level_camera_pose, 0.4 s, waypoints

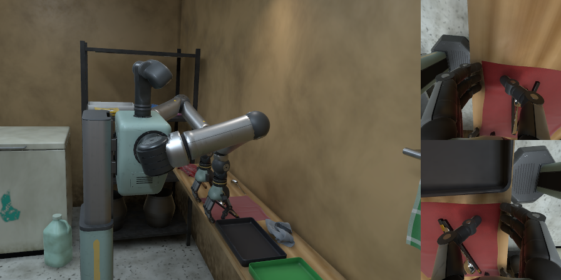R 71 673 1429, 0 100 0, -95 0 -31, 34, tips 0 -27 145, 23 25 147, 0 25 147, -23 25 146. L 7 673 1641, 1 100 0, 95 0 30, 33, tips 0 26 145, 23 -25 146, 0 -25 146, -23 -24 146. Base. Camera 691, 1 23 97, 100 -6 0
R518668607500600500405500469034t500500500i500500500m500500500r500500500 L502668660501600500595500530033t500500500i500500500m500500500r500500500 B500500500

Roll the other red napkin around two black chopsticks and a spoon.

R519668608500600500405500469019t500509498i500495499m500494498r500495499 L503669661501600499595499531024t500494500i500503500m500504500r500503500
